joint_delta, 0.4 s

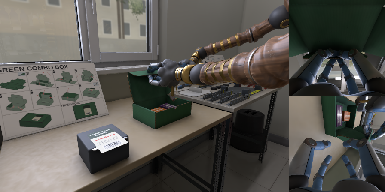R joints 53 44 -93 65 106 -59 -50, 684 -138 899, 6 80 -60, 70 39 60, 60, tips 0 -40 179, 39 1 179, 0 40 179, -40 0 179. L joints -34 -11 3 90 -100 -33 60, 667 66 972, 100 2 -6, -6 71 -70, 6, tips 0 11 177, 11 0 178, -2 -14 178, -13 -3 179. Torso joints 578. Base. Camera 57 583 1067, 76 -59 -26, -62 -79 -1

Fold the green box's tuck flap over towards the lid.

R501500500501500500500501i500500500m500501500r500500500 L455548560375300471707494t500492495i485500491m502515491r517504489 B500500500
